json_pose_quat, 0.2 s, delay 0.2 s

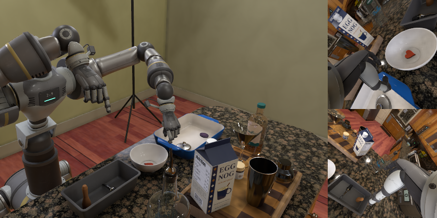R 601 -72 361, 0 0 -100, 100 0 0, 61, tips 13 -11 103, 13 89 104, 5 36 63, -9 34 55, -18 33 51. L 620 252 92, 0 0 -100, -83 56 0, 23, tips 13 -15 90, 13 -64 91, 5 -36 62, -8 -34 54, -18 -34 48. Camera 1203 -535 718, -55 71 -44, 78 62 3
{"right": {"position": [0.601, -0.072, 0.361], "rotation": [0.001, -0.707, -0.707, 0.000], "gripper": 0.061, "thumb": [0.013, -0.011, 0.103], "index": [0.013, 0.089, 0.104], "middle": [0.005, 0.036, 0.063], "ring": [-0.009, 0.034, 0.055], "little": [-0.018, 0.033, 0.051]}, "left": {"position": [0.620, 0.252, 0.092], "rotation": [0.001, -0.469, 0.883, -0.001], "gripper": 0.023, "thumb": [0.013, -0.015, 0.090], "index": [0.013, -0.064, 0.091], "middle": [0.005, -0.036, 0.062], "ring": [-0.008, -0.034, 0.054], "little": [-0.018, -0.034, 0.048]}}

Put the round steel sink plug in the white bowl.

{"right": {"position": [0.600, -0.072, 0.361], "rotation": [0.000, -0.707, -0.707, 0.000], "thumb": [0.013, -0.010, 0.103], "little": [-0.018, 0.032, 0.051]}, "left": {"position": [0.631, 0.342, 0.083], "rotation": [0.001, -0.490, 0.872, 0.002], "gripper": 0.022, "thumb": [0.014, -0.015, 0.090], "ring": [-0.008, -0.033, 0.055], "little": [-0.018, -0.033, 0.049]}}
